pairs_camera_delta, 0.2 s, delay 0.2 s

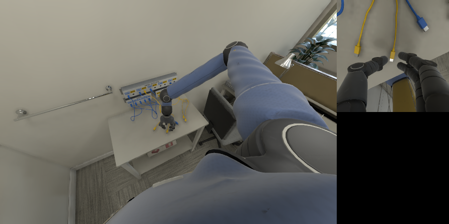R -9 140 982, 1 63 78, 99 10 -9, 25, tips 0 -24 177, 15 23 178, -15 23 178. Base. Head -27 51. Camera 920, 0 -63 -78

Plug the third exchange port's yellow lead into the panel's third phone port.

position x=-1 y=+3 z=+3 rotation rx=-0.1 ry=-0.2 rz=+0.1 grip=-1 thumb thumb_x=+0 thumb_y=+1 thumb_z=+0 index index_x=+0 index_y=+0 index_z=+0 middle middle_x=+0 middle_y=+1 middle_z=+0 | base forward=+0 left=+0 turn_left=+0.0
